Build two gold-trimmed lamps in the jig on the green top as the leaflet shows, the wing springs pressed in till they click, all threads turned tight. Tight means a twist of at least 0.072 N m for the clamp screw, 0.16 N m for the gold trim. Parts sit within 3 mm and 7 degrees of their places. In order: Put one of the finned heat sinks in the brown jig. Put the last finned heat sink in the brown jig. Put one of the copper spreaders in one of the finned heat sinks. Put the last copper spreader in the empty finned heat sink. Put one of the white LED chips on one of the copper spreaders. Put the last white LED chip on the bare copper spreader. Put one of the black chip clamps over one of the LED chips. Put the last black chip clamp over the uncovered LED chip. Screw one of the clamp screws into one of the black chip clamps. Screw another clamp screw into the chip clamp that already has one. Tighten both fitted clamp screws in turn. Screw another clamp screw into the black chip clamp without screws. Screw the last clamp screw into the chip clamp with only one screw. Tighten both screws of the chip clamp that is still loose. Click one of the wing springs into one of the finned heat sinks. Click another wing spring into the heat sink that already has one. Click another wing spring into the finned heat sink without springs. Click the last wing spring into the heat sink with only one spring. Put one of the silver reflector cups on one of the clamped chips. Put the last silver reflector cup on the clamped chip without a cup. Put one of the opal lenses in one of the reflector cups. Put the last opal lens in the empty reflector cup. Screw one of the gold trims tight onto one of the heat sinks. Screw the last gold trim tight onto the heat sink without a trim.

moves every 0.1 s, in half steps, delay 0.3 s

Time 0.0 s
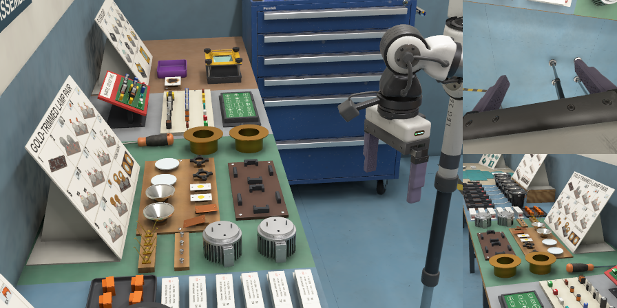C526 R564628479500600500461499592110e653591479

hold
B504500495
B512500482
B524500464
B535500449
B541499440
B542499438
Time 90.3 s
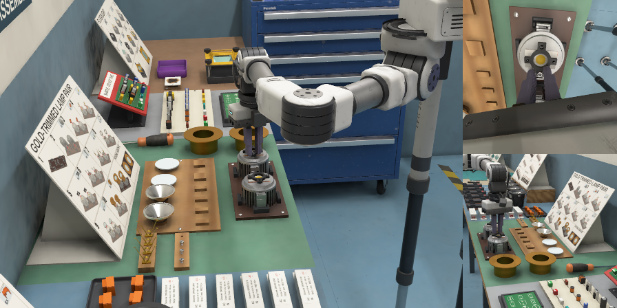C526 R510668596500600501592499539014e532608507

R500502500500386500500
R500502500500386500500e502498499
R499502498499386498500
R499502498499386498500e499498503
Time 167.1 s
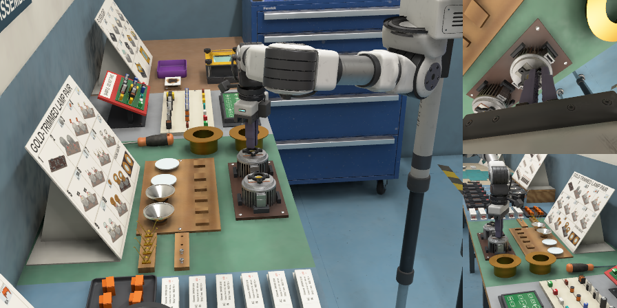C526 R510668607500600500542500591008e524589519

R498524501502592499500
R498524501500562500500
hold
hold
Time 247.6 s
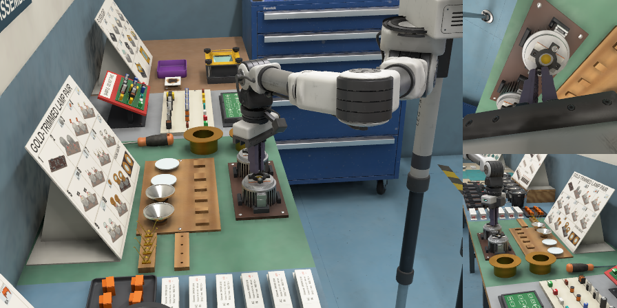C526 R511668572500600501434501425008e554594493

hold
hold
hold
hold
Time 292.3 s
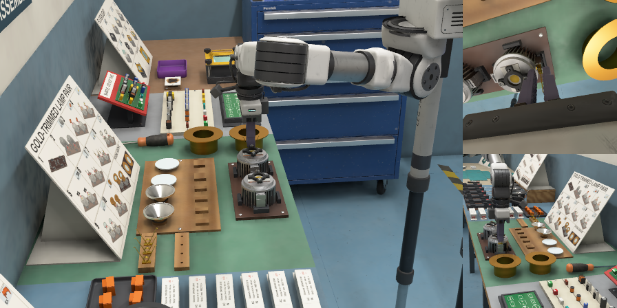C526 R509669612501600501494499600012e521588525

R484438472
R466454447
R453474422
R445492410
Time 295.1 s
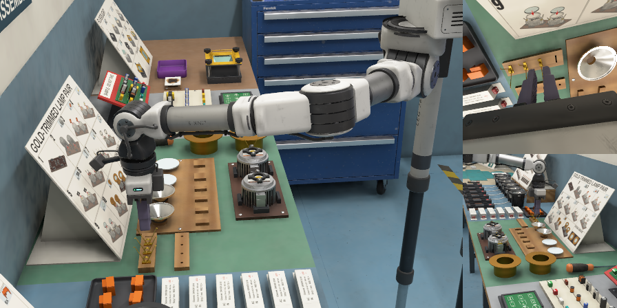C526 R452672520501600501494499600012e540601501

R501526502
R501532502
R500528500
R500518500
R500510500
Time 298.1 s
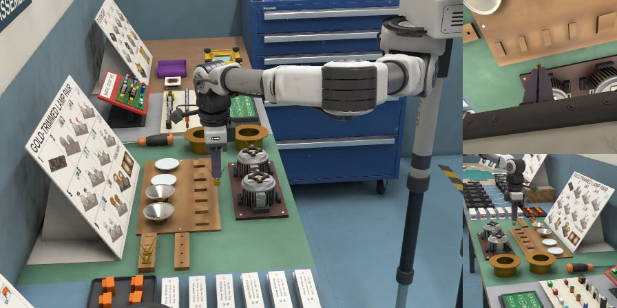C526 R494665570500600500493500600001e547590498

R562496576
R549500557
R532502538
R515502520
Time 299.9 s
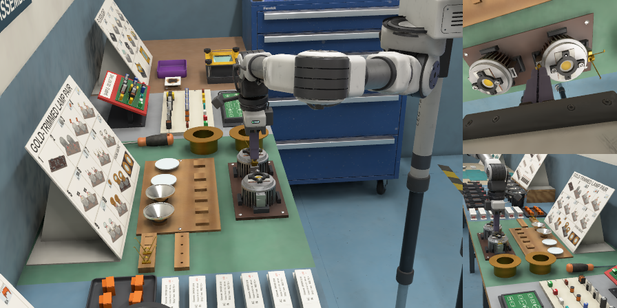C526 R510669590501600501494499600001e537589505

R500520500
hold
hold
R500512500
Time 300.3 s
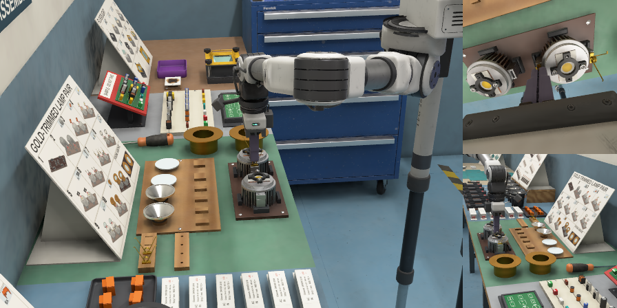C526 R510669590500600501494499600001e537590506

R500508500
R500502500
R500496500
hold
hold
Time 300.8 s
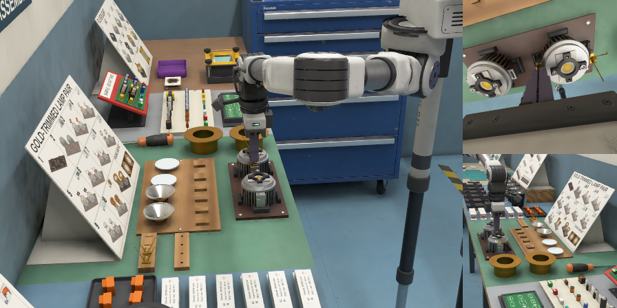C526 R510669590500600501494499600001e537590506

hold
R500500500500500500511
R500502500
hold
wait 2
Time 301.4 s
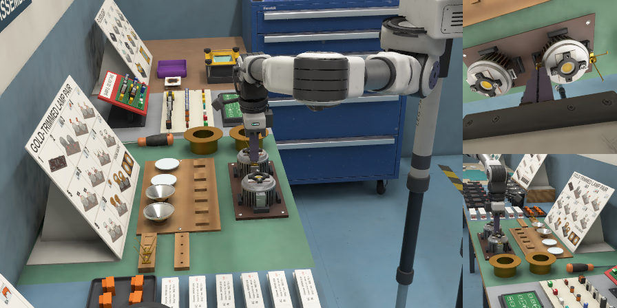C526 R510669590501600501494499600001e537589506

hold
hold
R500478500
R499454498
R492438486
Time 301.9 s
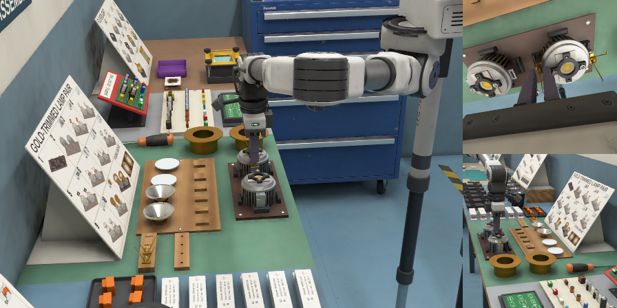C526 R510669590501600501494499600012e537589506

R479436472
R460446450
R446464427
R439484415
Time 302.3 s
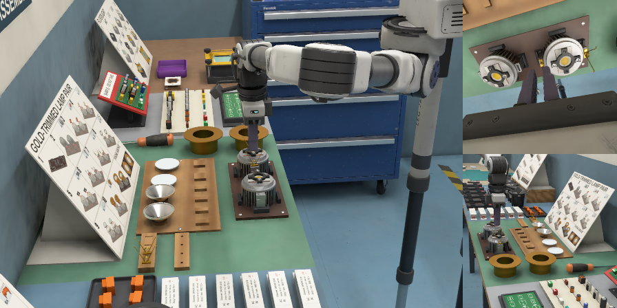C526 R508658588500600501494499600012e541584504

R436496413
R434506413
R436512413
R436518413
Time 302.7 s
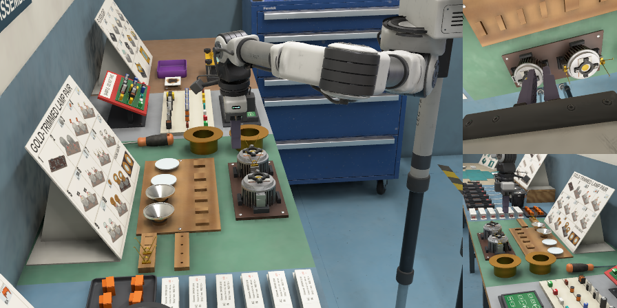C526 R496653571501600502494498600012e550585498

R436522413
R436524414
R437526416
R436528414
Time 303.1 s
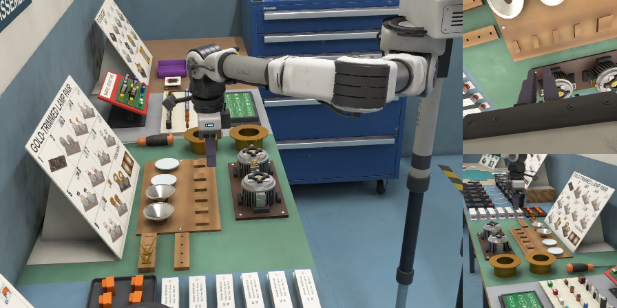C526 R482656552501600502494499600012e552590495

R436530414
R437532416
R438532418
R440534422
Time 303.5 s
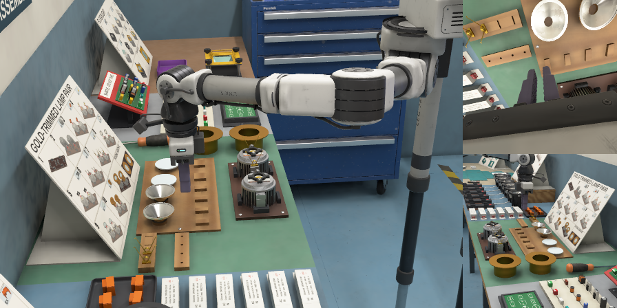C526 R469662534501600502494499600012e550595495

R445534428498498501500
R457530447
R472522466498500501500
R486512484
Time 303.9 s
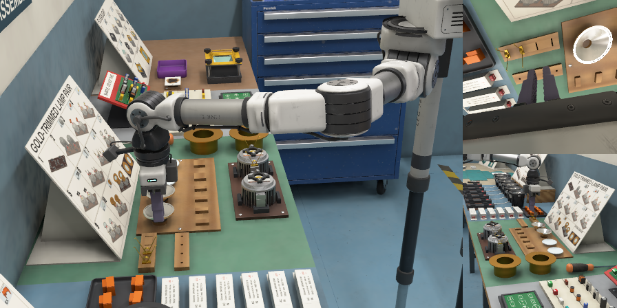C526 R455670516501600501493499600012e544601498

hold
hold
hold
hold
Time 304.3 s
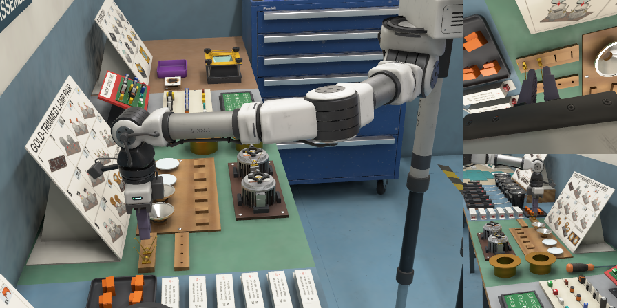C526 R453672513501600501494499600012e542604499

hold
hold
R498500501
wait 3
R501506502
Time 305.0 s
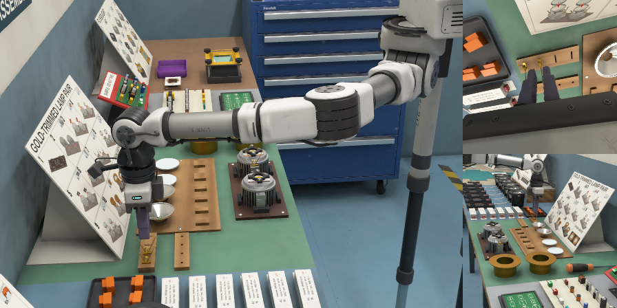C526 R453672513501600501494499600012e542604499

R501512502
R500524500
R500532500
R500528500
R502518499
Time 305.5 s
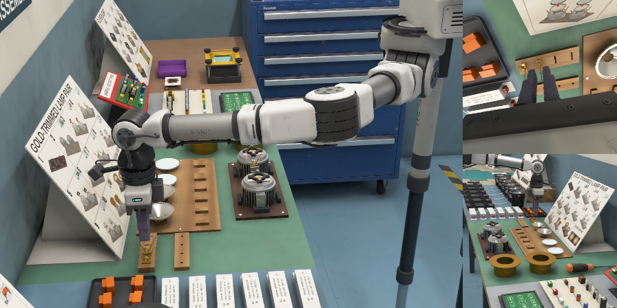C526 R453674513501600501494499600012e541605499

R500510500
hold
hold
R500500500500500500488
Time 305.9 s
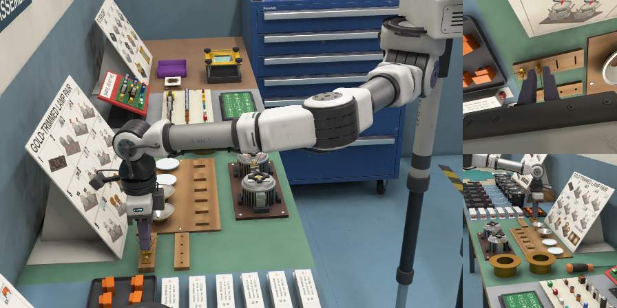C526 R453679513501600501494499600012e541607499

hold
hold
hold
hold
hold
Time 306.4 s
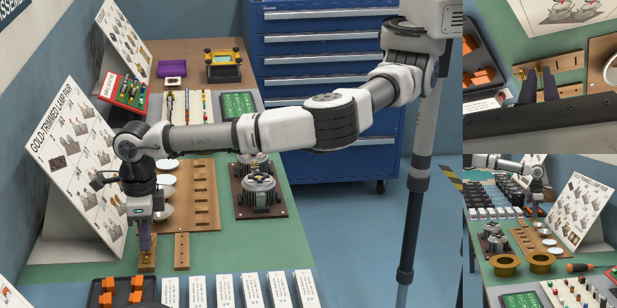C526 R453679513501600501494499600002e541607499

hold
hold
R500486500
R503472501
R515466515
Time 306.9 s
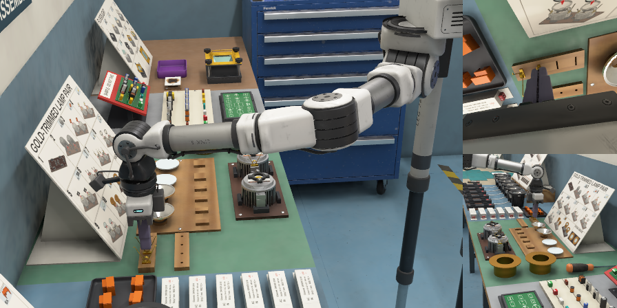C526 R453679513501600501494499600001e541607499

R532466534
R551466556
R564462570
R572464580
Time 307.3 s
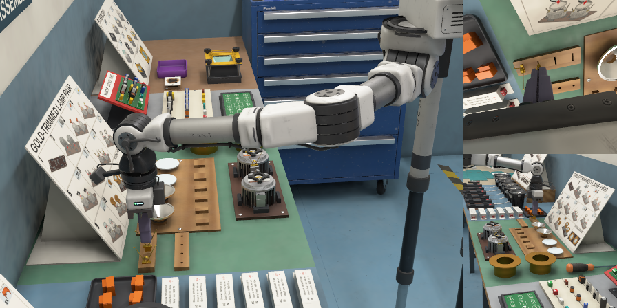C526 R456673516501600501494500600001e544603498

R575466581
R575470583
R574472583
R574474583
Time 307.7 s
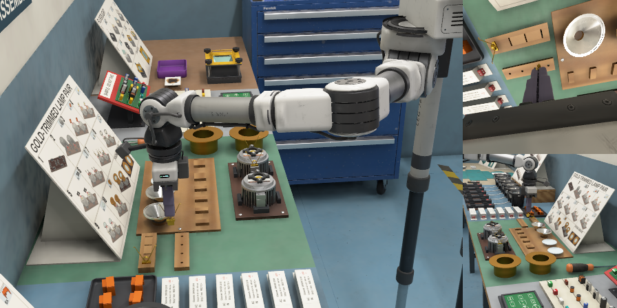C526 R468666530500600500494500600001e552597494

R574476583
R576480584e506472504
R576482584
R576486584
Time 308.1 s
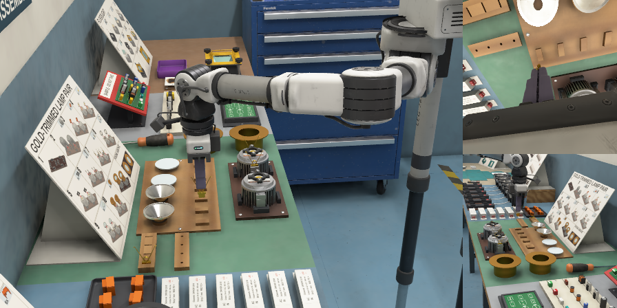C526 R486660550500600500494500600001e556591493

R576492584
R572508580
R562522571
R539534544
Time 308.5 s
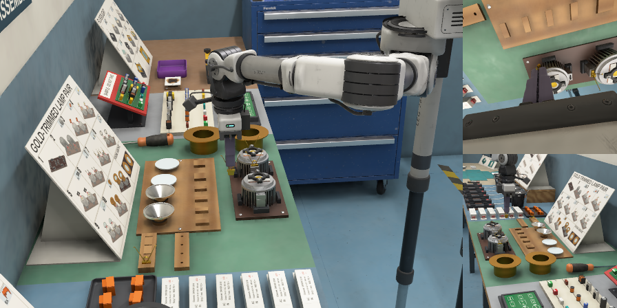C526 R500657565500600500494500600001e555586494

R517538519
R503526503502500499500
hold
hold
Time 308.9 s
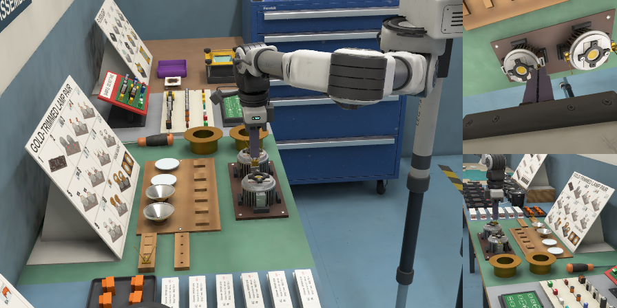C526 R511663577501600500494500600001e550587497

hold
R501506502
R501512502
R501512502
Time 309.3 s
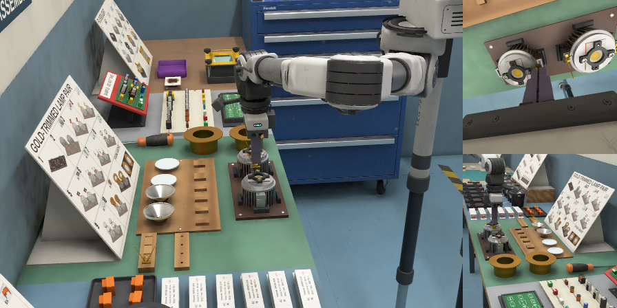C526 R511664577501600501494499600001e550588497

R500510500
R500512500
R500516500
R500516500
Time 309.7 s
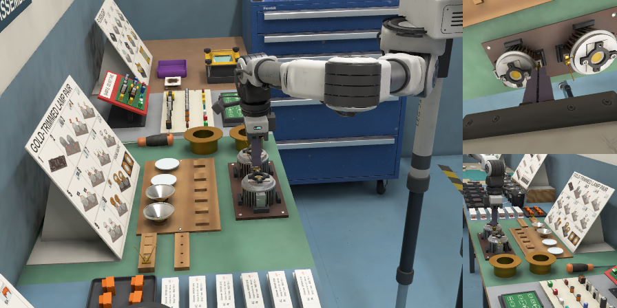C526 R511666577501600501494499600001e549589497

R500514500
R500512500
R500516500
hold
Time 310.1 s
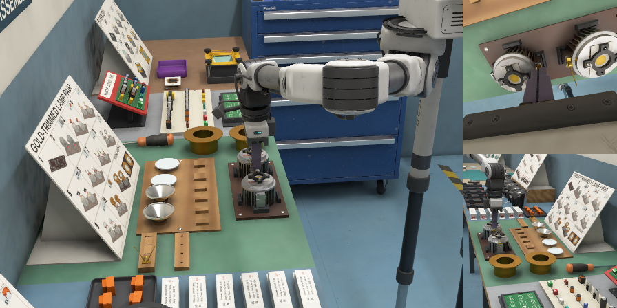C526 R511669577501600501494499600001e548590497

hold
R500510500
R500504500
R500500500
R500496500
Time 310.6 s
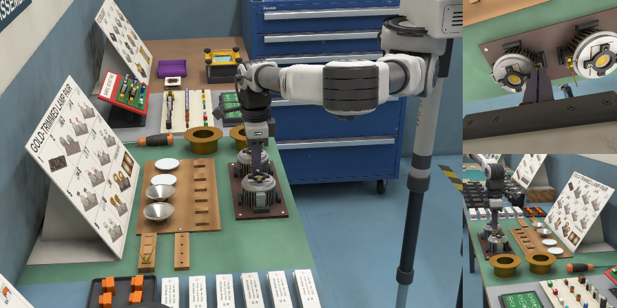C526 R511669577501600501494499600001e548591497

R500494500
hold
hold
hold
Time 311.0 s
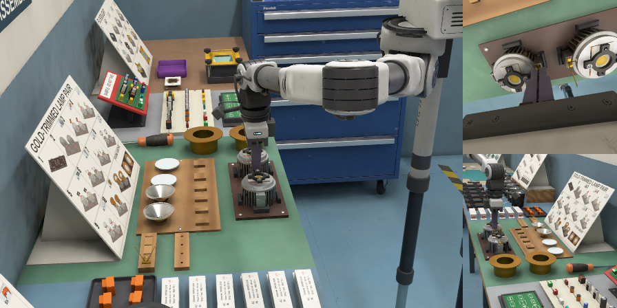C526 R511669577501600501494499600001e549590497

R500500500500500500511
R500502500
hold
hold
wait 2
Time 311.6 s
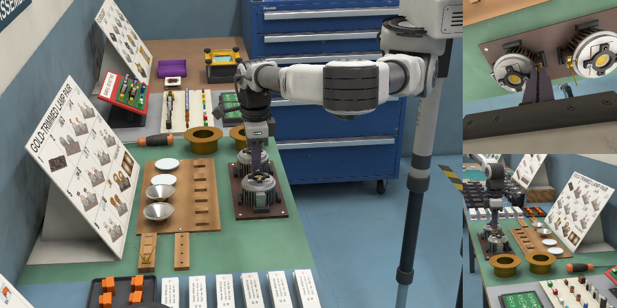C526 R511669577501600501494499600012e549590497

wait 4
R500502500
hold
hold
hold
R502476499
R500452500
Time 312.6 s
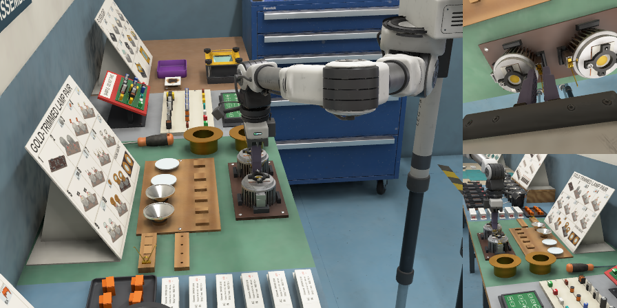C526 R511669577501600501494499600012e549590497

R498438495
R488442483
R466464458
R444490433
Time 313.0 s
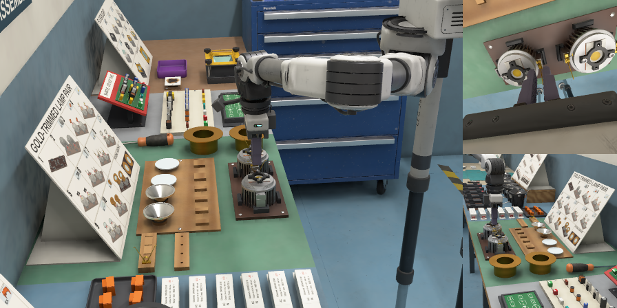C526 R511659576501600501494499600012e551586496

R434508420
R433512418
R433514418
R435514417
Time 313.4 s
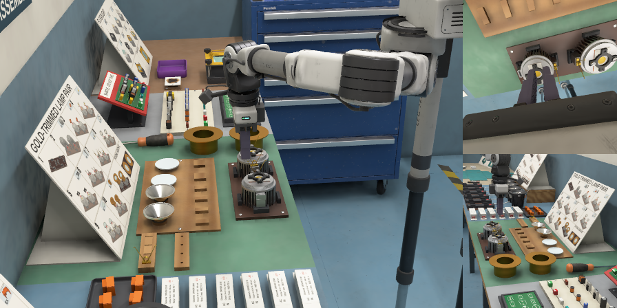C526 R501657565501600501494499600012e556587493

R436516419
R434518420
R433518418
R433518418
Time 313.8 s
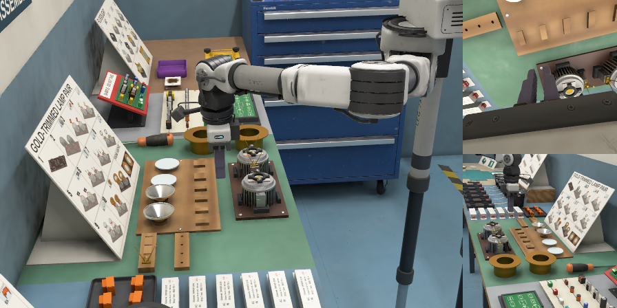C526 R485661545501600502494499600012e558591491

R434518420
R435518421
R434520420
R434522420
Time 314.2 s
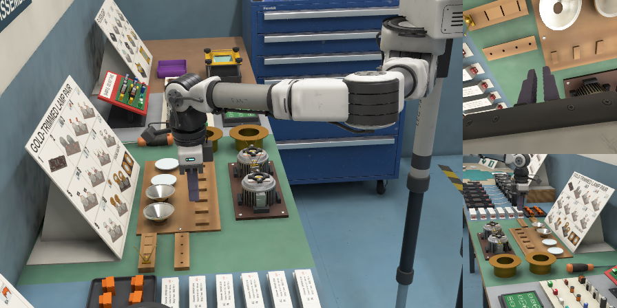C526 R473664530502600502494499600012e555596492

R437522425
R442522433
R456518449
R472516466
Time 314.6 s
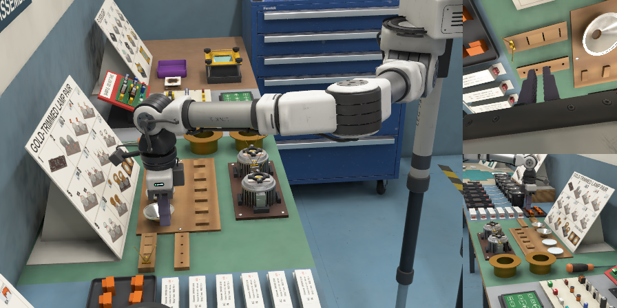C526 R460668513502600502494498600012e548601495

R486508484
R494502496
hold
hold
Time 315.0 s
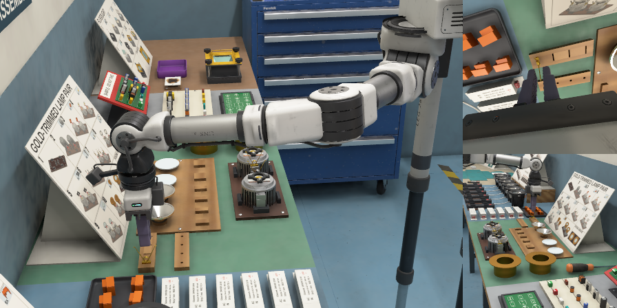C526 R453672505501600501494499600012e543604498

hold
R501508497
R501516497
R499528498
R500532500
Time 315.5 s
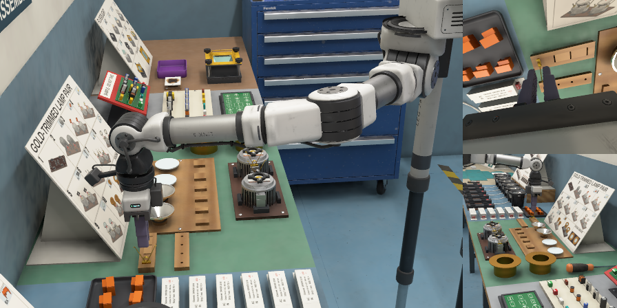C526 R453672505501600501494499600012e543604498

R500528500
R500518500
R500510500
hold
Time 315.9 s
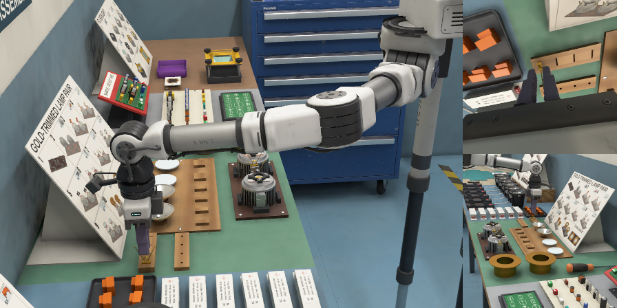C526 R453678505501600501494499600012e543607498

R500502500
R500500500501500502488
hold
R500500500500500500500
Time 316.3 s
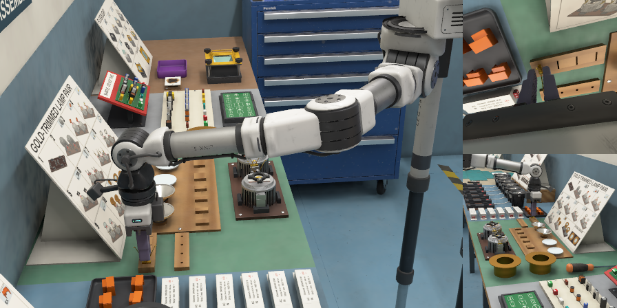C526 R453679505501600501494499600012e542608498

hold
hold
hold
hold
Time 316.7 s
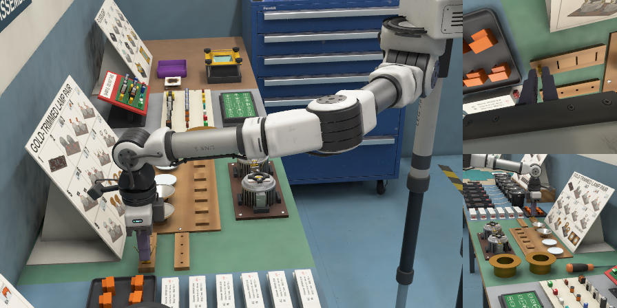C526 R453679505501600501494499600001e543608498

hold
R500486500
R503474503
R517468514
R535472530
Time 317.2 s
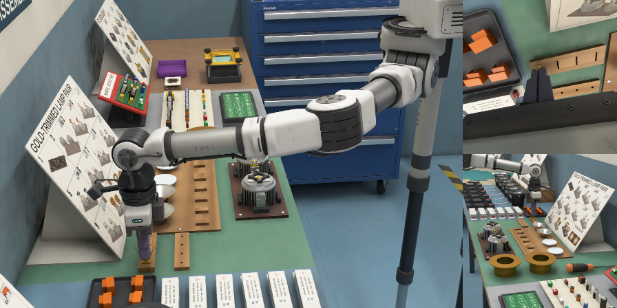C526 R453677505501600501494499600001e543607498

R556474548
R573476562
R581478569
R583482571
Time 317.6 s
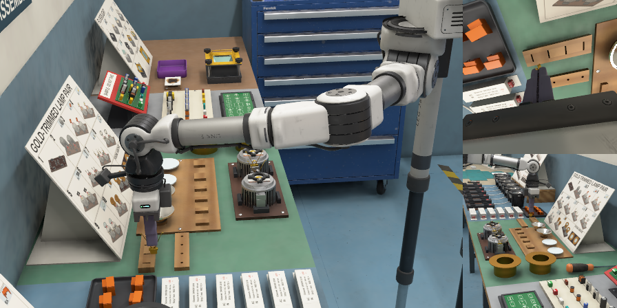C526 R460672511500600501494499600001e549603495

R583484571
R584484572
R582484573
R584486572
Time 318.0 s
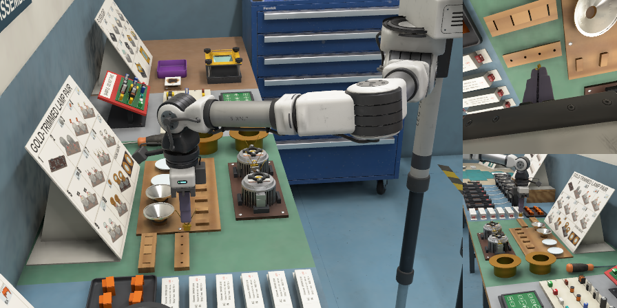C526 R477668525500600501494499600001e560597489

R584488572
R584488572
R581490569
R574494564
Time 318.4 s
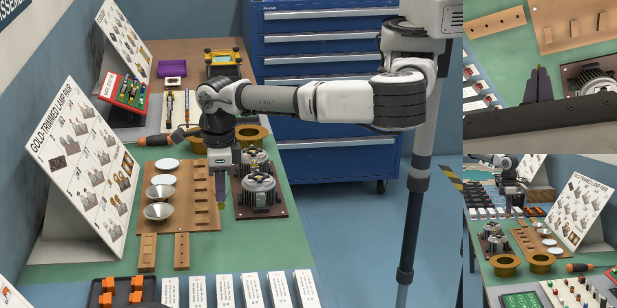C526 R495665540500600501494499600001e568593487

R557498549
R537502534
R518504516
R507502506
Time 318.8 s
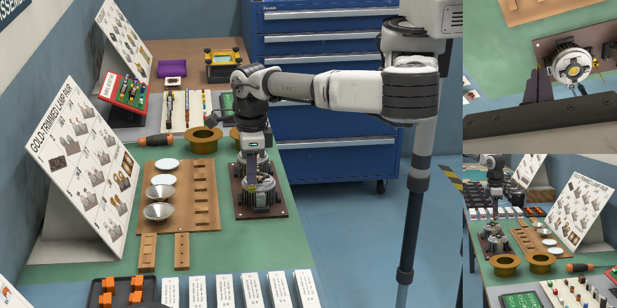C526 R510664553500600501494499600001e571590487

hold
hold
hold
R497508499
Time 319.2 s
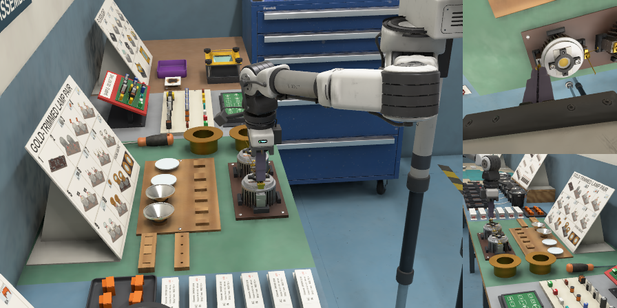C526 R513664555501600501494499600001e571590487

R497514499500502500500
R499516498
R500512500
R500512500
R500514500
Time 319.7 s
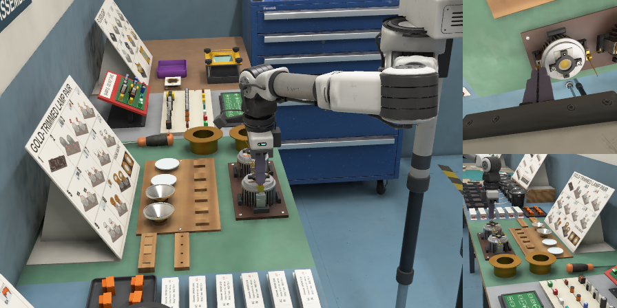C526 R512666555501600501495499600001e570591487

R500514500
R500514500
R500514500
R500518500
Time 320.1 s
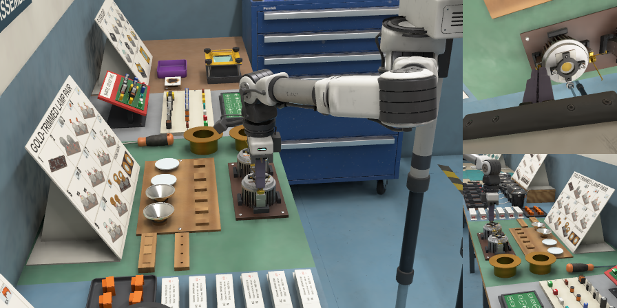C526 R512669555501600501495499600001e570592487

hold
hold
R500512500
R500506500
R500502500
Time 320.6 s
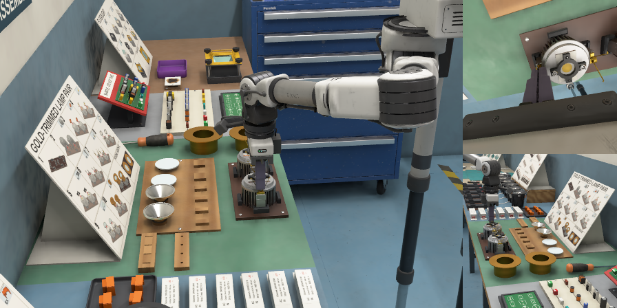C526 R512669555500600501495499600001e570593487

R500496500
hold
hold
hold
R500500500500500500511
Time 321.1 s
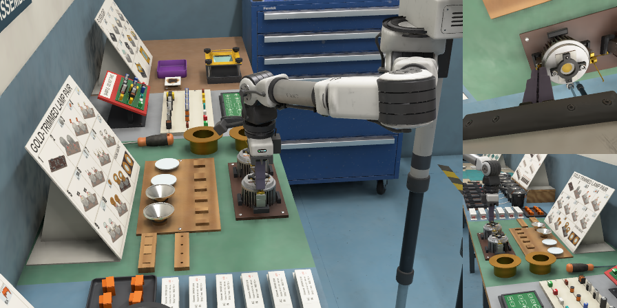C526 R512669555501600501495499600001e570592487

R500502500
hold
hold
hold
hold
